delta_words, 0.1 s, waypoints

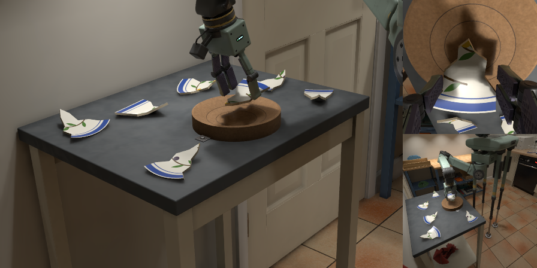R 60 420 1186, 25 96 15, -66 5 75, 67. Base. Camera 496, -2 40 92, 100 5 0

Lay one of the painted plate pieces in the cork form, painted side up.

R right 34 down 7 away 17 tipaway 5 cw 7 tipright 3 close 8 B500500500
